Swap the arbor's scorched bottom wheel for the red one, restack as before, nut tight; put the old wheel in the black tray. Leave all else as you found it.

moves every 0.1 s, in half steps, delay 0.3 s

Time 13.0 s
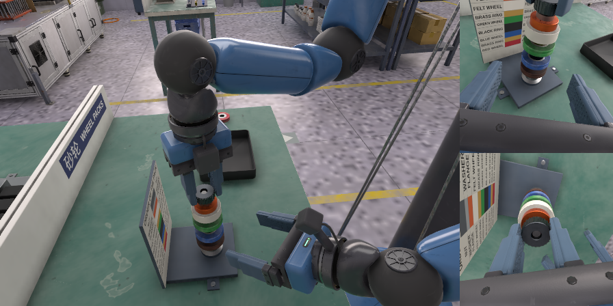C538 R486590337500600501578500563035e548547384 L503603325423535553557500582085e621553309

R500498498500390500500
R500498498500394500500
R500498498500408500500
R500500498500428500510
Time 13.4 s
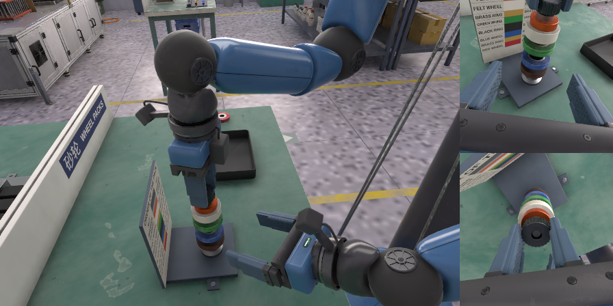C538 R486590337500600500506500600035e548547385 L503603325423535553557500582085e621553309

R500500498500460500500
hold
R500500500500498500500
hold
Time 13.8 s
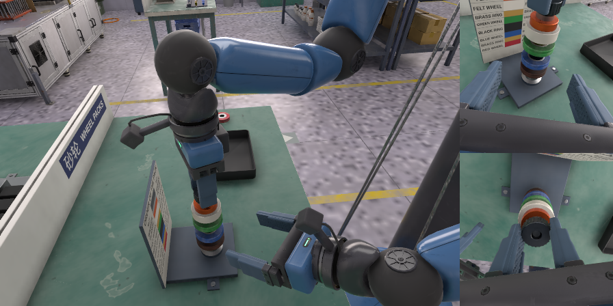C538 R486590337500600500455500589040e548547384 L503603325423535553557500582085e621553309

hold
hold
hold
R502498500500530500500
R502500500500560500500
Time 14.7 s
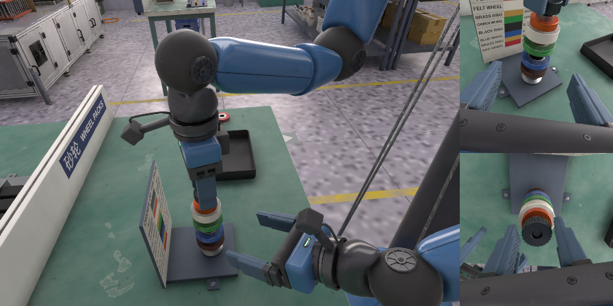C538 R486590337500600500482500598045e548548385 L503603325423535553557500582085e621553309

R500500500500610500500
R500500500500610500500
R500498500500610500500
R500498500500610500500
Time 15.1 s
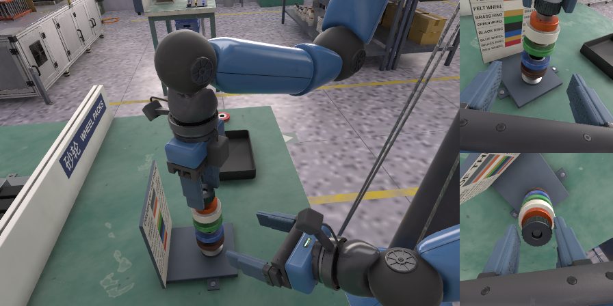C538 R486590337500600500560500580045e548547384 L503603325423535553557500582085e621553309

R500498500500610500500
R502500500500610500500
R502500500500610500500
R500500500500608500500
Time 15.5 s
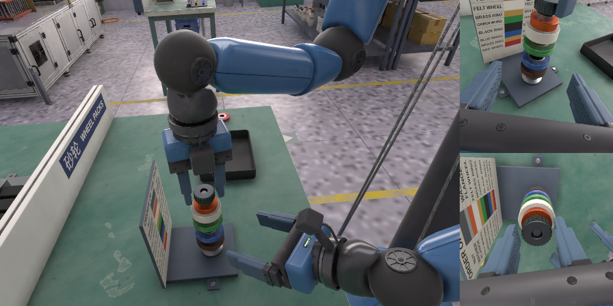C538 R486590337500600500600500509045e548547384 L503603325423535553557500582085e621553309

R500500500500610500500
R500500500500610500500
R500498500500610500500
R500498500500610500500
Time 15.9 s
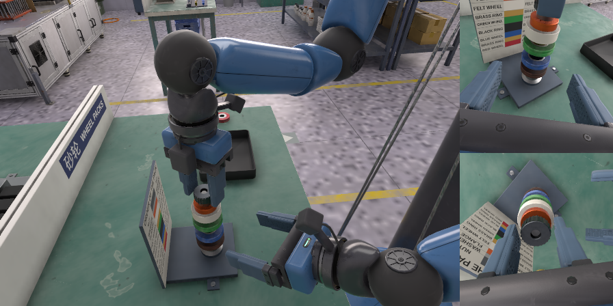C538 R486590337500600500574500433045e548547384 L503603325423535553557500582085e621553309

R500500500500610500500
R500500500500610500500
R500500500500610502500
R500498500500610502500
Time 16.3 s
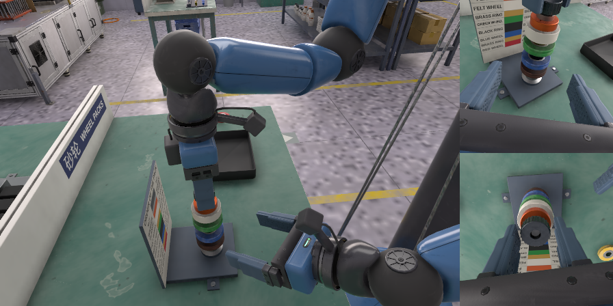C538 R486590337500600500499500400045e548547384 L503603325423535553557500582085e621553309

R502498500500610500500
R500500500498608500500
R500500500500608500500
R500500500500610500500
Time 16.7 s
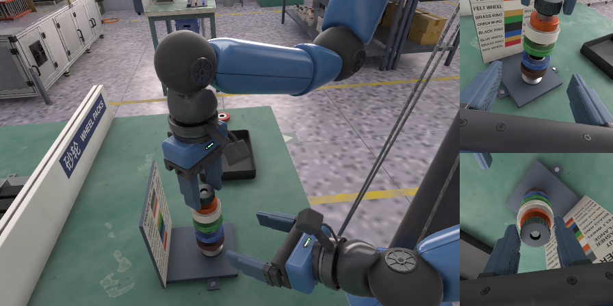C538 R486590337500600500425500434045e548547384 L503603325423535553557500582085e621553309

R500500500500610500500
R502500502500606500500
R502498500500592500500
R500498500500572500500
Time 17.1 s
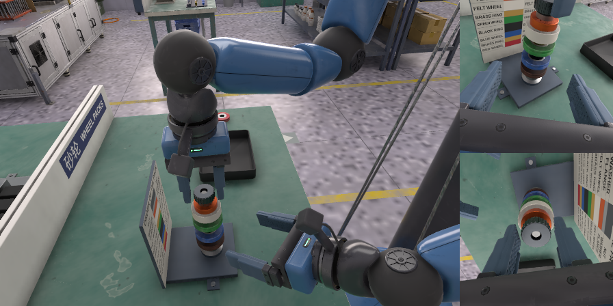C538 R486590337500600500401500510045e548547384 L503603325423535553557500582085e621553309

R500500500500540500500
hold
hold
R500498500500500500460
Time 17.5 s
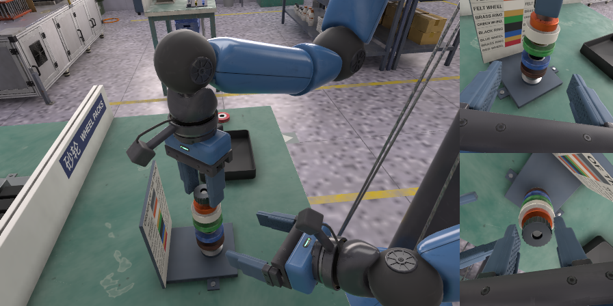C538 R486590337500600500425500566045e548547384 L503603325423535553557500582085e621553309

R500498500500500500460
R500500500500500500460
R500500500500500500462
R500500500500494500500
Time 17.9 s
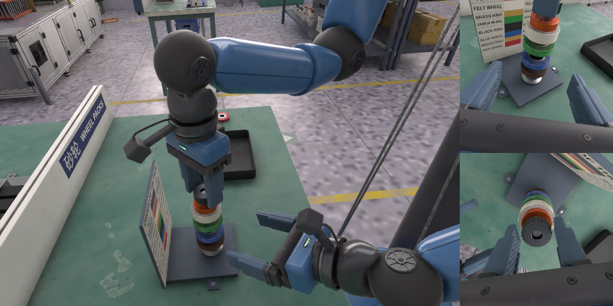C538 R486590337500600500427500568038e548547384 L503603325423535553557500582085e621553309

R500500500500472500500
R500500500500444500500
R500500500500416500500
R500500500500398500500
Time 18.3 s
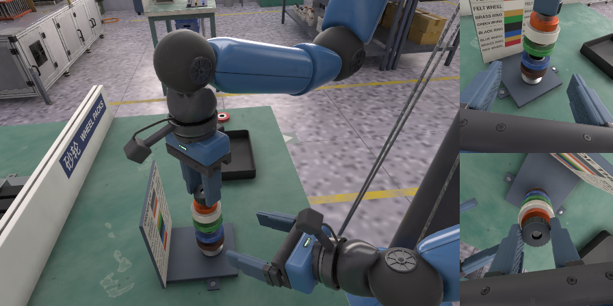C538 R486590337500600500421500561036e548547384 L503603325423535553557500582085e621553309

R500500500500392500500
R500500500500392500500
R500500500500390500500
R500500500500390500500
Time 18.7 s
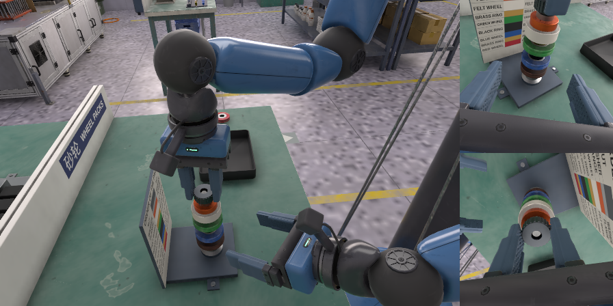C538 R486590337500600500400500494036e548547384 L503603325423534553557500582085e621553309

R500500500500390500500
R500500500500390500500
R498500500500390500500
R498500500500390500500
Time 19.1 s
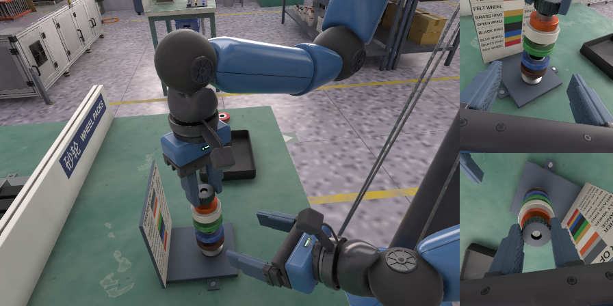C538 R486590337500600500437500422036e548547384 L503603325423534553557500582085e621553309

R498500500500390500500
R498500498500390500500
R498500498500390500500
R498500498500390500500
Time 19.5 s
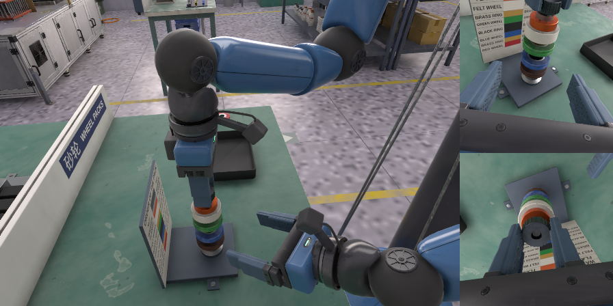C538 R486590337500600500516500401036e548547385 L503603325423534553557500582085e621553309

R498500498500390500500
R498500498500390500500
R498500498500390500500
R500500498500390500500
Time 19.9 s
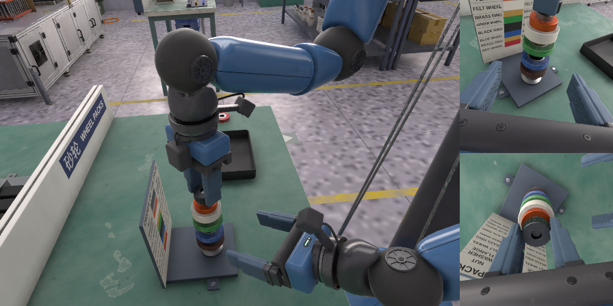C538 R486589337500600500584500445036e548548385 L503603326423535553557500582085e621553309

R500500498500390500500
R500500498500390500500
R500500498500390500500
R500500498500390500500
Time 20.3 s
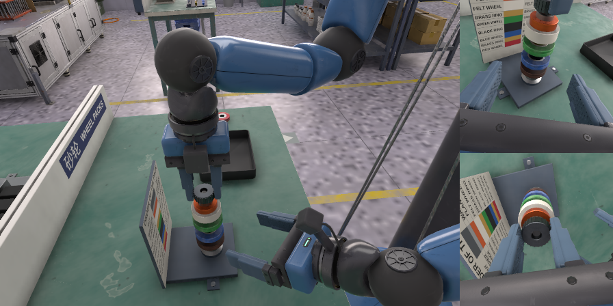C538 R486589337500600500597500525036e548548385 L503603325423535553557500582085e621553309

R500500498500390500500
R500500498500390500500
R500500498500390500500
R500500498500394500500
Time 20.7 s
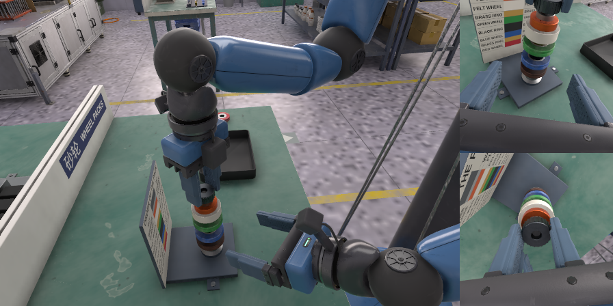C538 R486589337500600500546500589036e548547385 L503603325423535553557500582085e621553309

R502500498500408500500
R502500498500428500510
R502500498500460500500
hold
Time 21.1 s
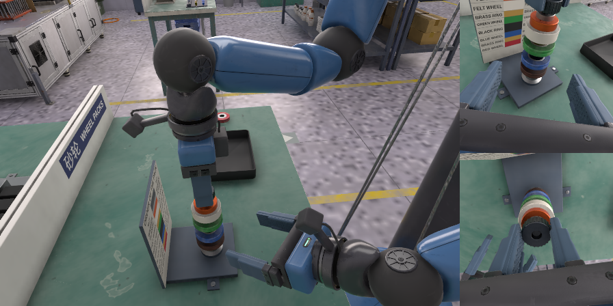C538 R486589337500600500471500596036e548547384 L503603325423535553557500582085e621553309

hold
R500500500
R500500502500500500500
hold
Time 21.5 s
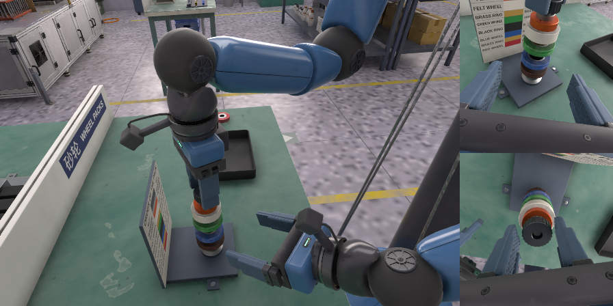C538 R486589337500600500454500589046e548547384 L503603325423535553557500582085e621553309

hold
hold
R500498500500528500500
R500498500500560500500
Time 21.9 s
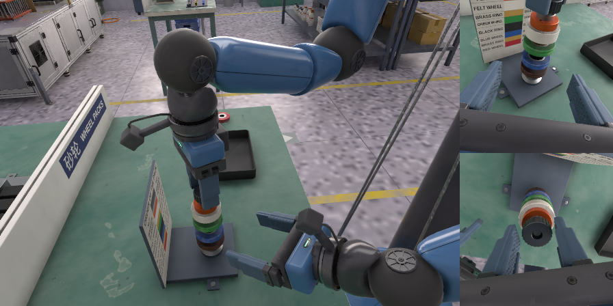C538 R486589337500600500454500589046e548547384 L503603325423535553557500582085e621553309

R500500500500584500500
R500500500500600500500
R500500500500608500500
R500500500500610500500
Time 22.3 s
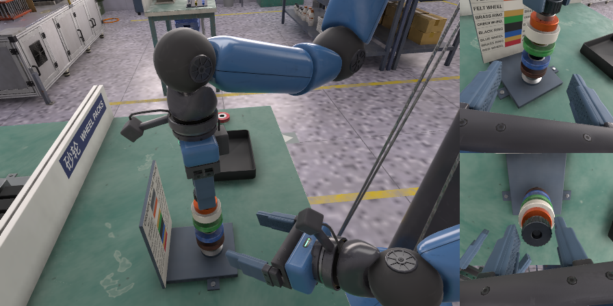C538 R486589337500600500492500600046e548547384 L503603325423534553557500582085e621553309

R500500500500610500500
R502500500500610500500
R502498500500610500500
R500498500500610500500
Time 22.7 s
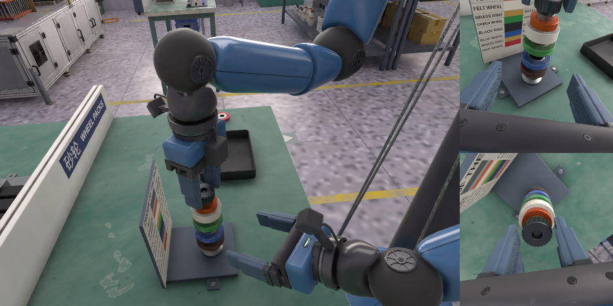C538 R486589337500600500568500574046e548547385 L503603325423535553557500582085e621553309

R500500500500610500500
R500500500500610500500
R500500500500610500500
R500500500500610500500
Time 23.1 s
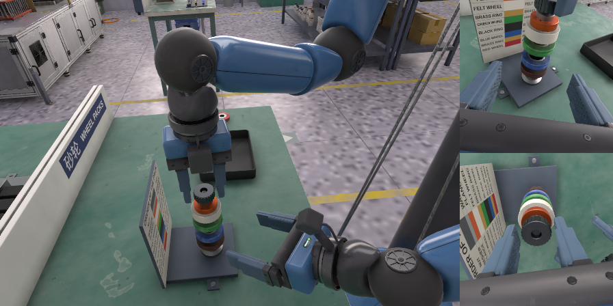C538 R486589337500600500600500499046e548548385 L503603325423535553557500582085e621553309

R500500500500610500500
R500498500500610500500
R500498500498608500500
R500500500498610500500
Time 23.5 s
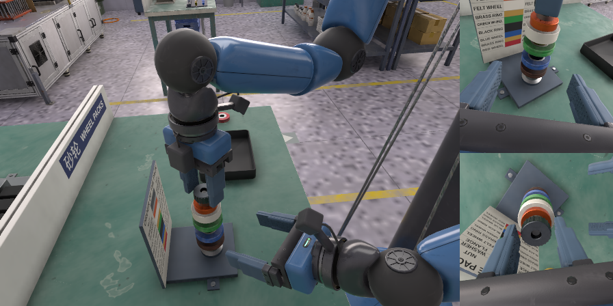C538 R486589337500600500566500425046e548547384 L503603325423535553557500582085e621553309

R502500500500610500500
R500500500500610500500
R500500500500610500500
R500500500500610500500
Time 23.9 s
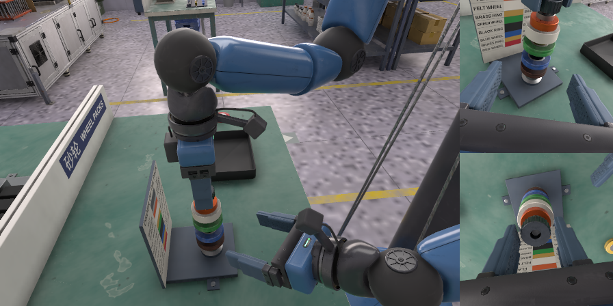C538 R486589337500600500489500401046e548547385 L503603325423535553557500582085e621553309

R500498500500610500500
R500498500500610500500
R500500500500610500500
R502500500500610500500
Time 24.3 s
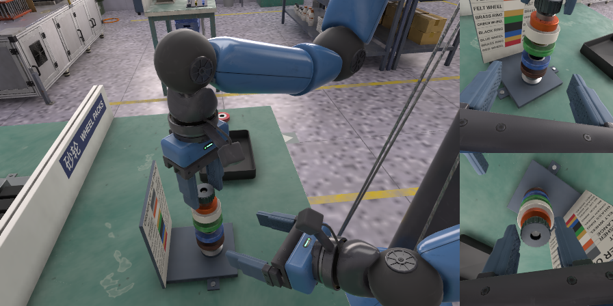C538 R486589337500600500419500441046e548547384 L503603325423535553557500582085e621553309

R500498500500610500500
R500498500500606500500
R500500500500590502500
R500500500500570502500
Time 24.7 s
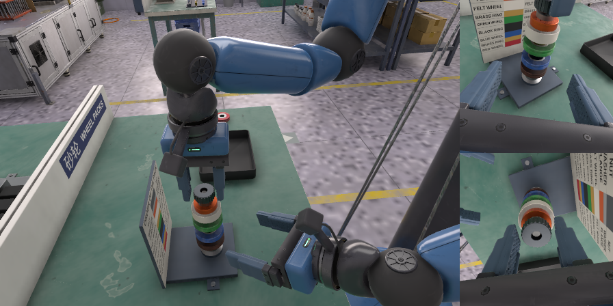C538 R486589337500600500402500521046e548547384 L503603325423535553557500582085e621553309

R502500500500540500500
R502500500500514500500
R500500500
R500498500500500500460
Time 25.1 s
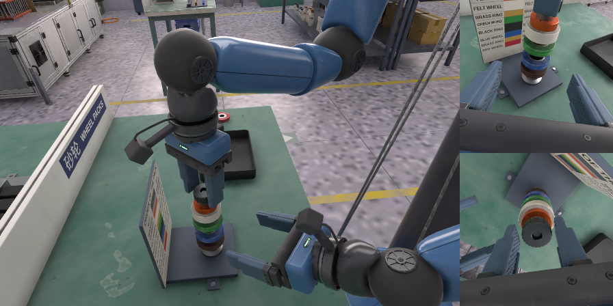C538 R486589337500600500426500567046e548547384 L503603325423535553557500582085e621553309

R500498500500500500460
R500500500500500500460
hold
R500500500500498500460
R502500500500498500490
R502498500500496500490
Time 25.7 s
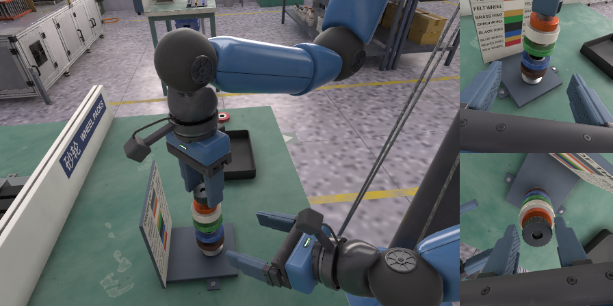C538 R486589337500600500427500568036e548547384 L503603325423535553557500582085e621553309

R502498500500472500490
R502498500500442500500
R502498500500416500500
R500498500500400500500
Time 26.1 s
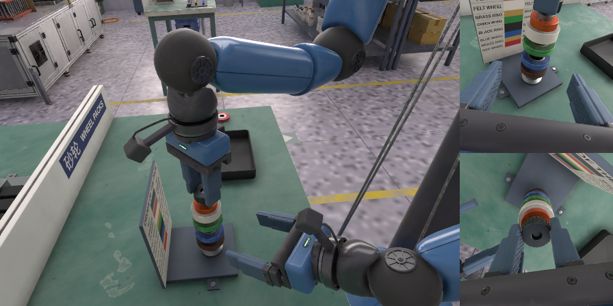C538 R486589337500600500424500565036e548547384 L503603325423535553557500582085e621553309

R500498500500394500500
R500498500500390500500
R500498500500390500500
R500498500500390500500
